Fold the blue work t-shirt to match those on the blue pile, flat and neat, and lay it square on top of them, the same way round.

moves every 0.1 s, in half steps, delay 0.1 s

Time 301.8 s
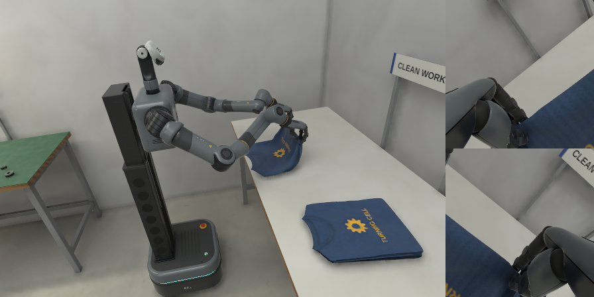C530 R585672551518598503597482514002t518534624i524553626m506553625r487547621e487649487 L579672603518598502402518487004t513467624i524447626m506446625r487451622e467646640

R522524503501500496500 L520524503501500496500
R524528503501500496500 L524526503501500496500
R524528503501500496500 L526528502501500496500
R526530504501500494500 L526532502501500496500
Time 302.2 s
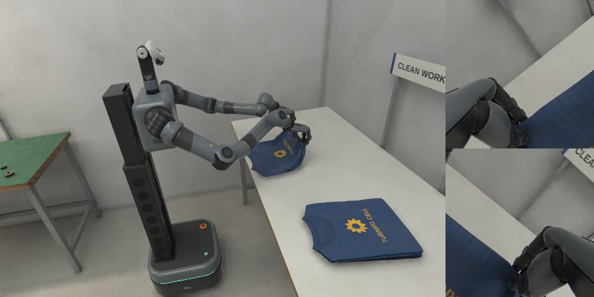C530 R590677552520598503597480514002t518534624i524553626m506553625r487547621e488649490 L583677604520598503403520487004t513467624i524447626m506446626r487451622e468647637

R528532504501500494500 L528534504501500494500
R530534504501500494500 L528534504499500494500
R530534504501500494500 L528534504499500494500
R528534504501500494500 L530534504501500494500
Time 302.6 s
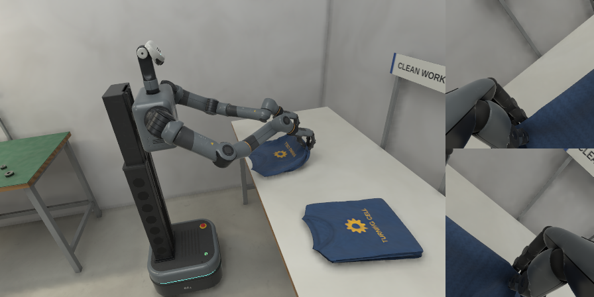C530 R596684553523597504596477514002t518534624i524554626m506553625r487547621e488649495 L590684604523597503404523487004t513467624i524447626m506445626r487451622e470647632

R528532504501500494500 L528534504501500494500
R528530504501500494500 L528530502501500494500m500509496
R528530504501500494500 L528530502501500494500
R526528504501500494500 L524530503501500494500
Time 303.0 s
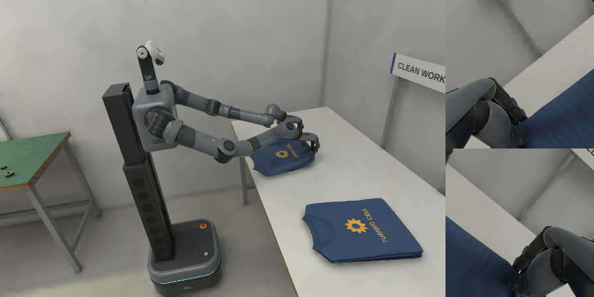C530 R603691553527596504595473513002t518534624i524554626m506553625r487547621e489648502 L596691605527596503405527487004t513467624i524447626m506445626r487451622e473646625

R524526503501500494500 L522526503
R520522503 L520524503501500496500
R516518502501500496500 L516518502501498496500
R510510501 L510510501501498496500
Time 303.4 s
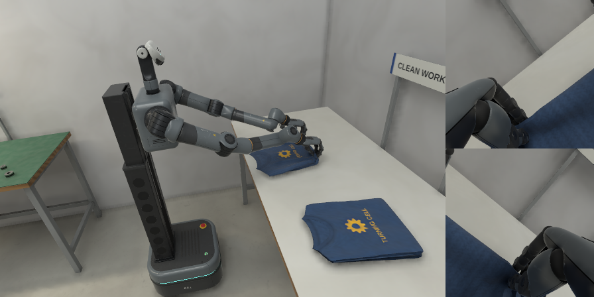C530 R608697554530595505594470513002t518534624i524554626m506553625r487547621e490645511 L601698606530595503405530488004t513467624i524447626m506445626r487451622e477643614

hold
hold
hold
hold
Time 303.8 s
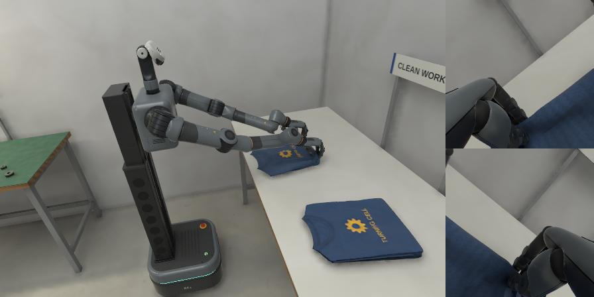C530 R609699554531595505594469513002t518534624i524554626m506553625r487547621e490643515 L603699606531595504406532487004t513467624i524447626m506445626r487451622e478641609

Rt500514495i499492497m500499499r500505501 Lt505484495i499508497m500504497r500497500
Rt499498499i501508500m500512500r499513501 Lt504499499i501493500m500492499r499486501
Rt499485500i502520499m500518500r498523501 Lt504512500i502482500m500483499r498479500
Rt499481500i502520499m500521499r498521500 Lt503515500i502479500m500486499r498479499
Rt499484500i502517499r499513499 Lt501515500i502483498m500486499r499488499
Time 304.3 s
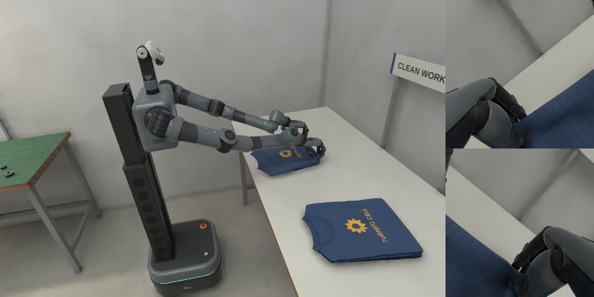C530 R609699554531595505594469513015t517531623i525561626m506563625r486560622e490643515 L603699606531595504406532487014t516469623i525440626m506437625r486438623e478641609

Rt500493500i501508499m500507500r499509499 Lt500507500i501493499m500493500r499494499
Rt500498500i500503500 Lt500502500m500497500
hold
Lt500499500
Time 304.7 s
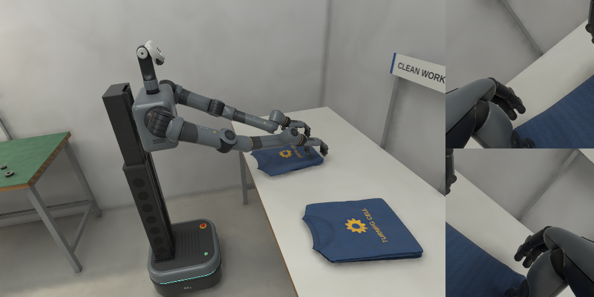C530 R609699554531595505594469513045t517516624i526577625m506577624r485576621e490643515 L603699606531595504406532487041t517482624i526425625m506425625r485425621e478641609

Ri500499500
R500498500 L500498500
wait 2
R500498500 L500498500
hold
R500498500 L498498500
hold
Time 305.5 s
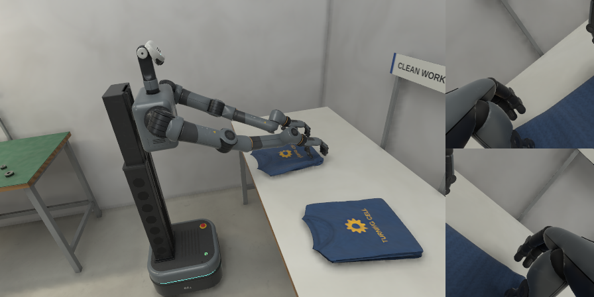C530 R609698554531595505594469513044t517516624i526577625m506577625r485577621e490643515 L603698606531595504406532487040t517482624i526425625m506425625r485425621e478641609

R498498500 L500498500
R496492499 L498490500500498502500
R494484497500500502500 L494478499500496502500
R494476497 L490470501500494502500
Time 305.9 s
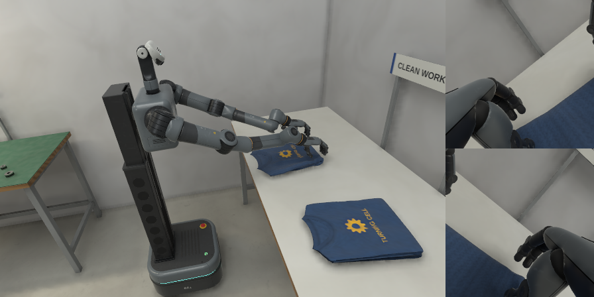C530 R609697554531595505594469513044t517516624i526577625m506577625r485577621e490644513 L603697606531595504406531486040t517482624i526425625m506425625r485425621e477641611

R492474501500500502500 L488468500500494502500
R488476498499500504500 L484470498499492504500
R486476496 L482472497499490504500
R487476494500500502500 L478476497499488504500
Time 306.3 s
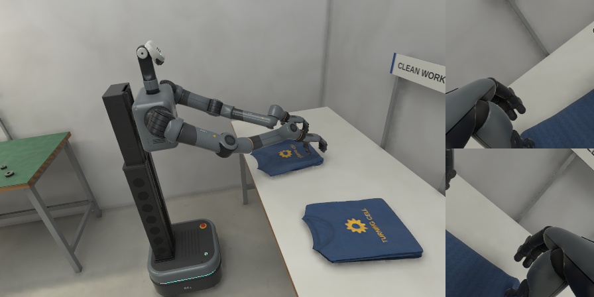C530 R607692554529596504595471513044t517516624i526577625m506577625r485577621e491645507 L599690606529596505406529480040t517482624i526425625m506425625r485425621e475644619

R484478496499500504500 L474478498499486506500e493506521
R480478495499502504500 L468478497499482508500e491504521
R477478491499502504500 L462480499497480508500
R476480484499502504500e496506461 L458480498497476508500
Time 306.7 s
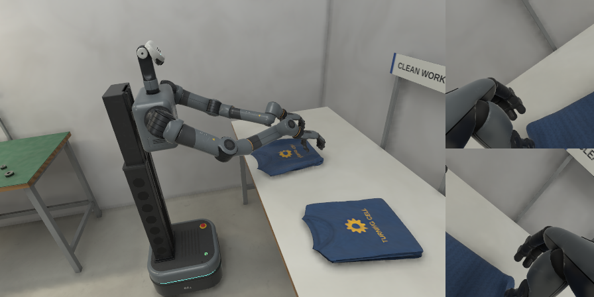C530 R603687553527596504595473513044t517516624i526577625m506577625r485577621e490647502 L593685605524597507408525469040t517482624i526425625m506425625r485425621e473646624

R475478480499502504500 L452480497497474508500
R471482478499504504500 L448482496497474508500
R469482477499506504500 L446486498497472508500
R467482477 L446490498497472508500
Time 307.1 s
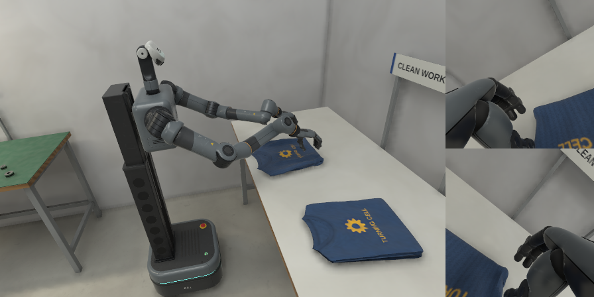C530 R597682548525597503596475510044t517516624i526577625m506577625r485577621e488649493 L582681605517598509415519451040t517482624i526425625m506425625r485425621e470650626

R467484475499504504500 L446492496497472508500
R466488473499506504500 L446496494497472508500
R465492475499506504500 L446502496495472507500
R465494477499504504500 L446506496495472507500
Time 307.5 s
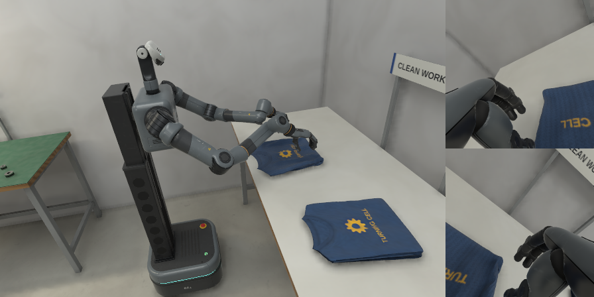C530 R589679543523597502597477507044t517516624i526577625m506577625r485577621e485652486 L570680604511599508427514433040t517482624i526425625m506425625r485425621e467654626

R465496479499504504500 L446510496495472507500
R465500479499504504500 L444512496495472505500e485518492
R466500481501504504500 L444514496495470505500e485518492
R466500483501504504500 L446516494495472505500
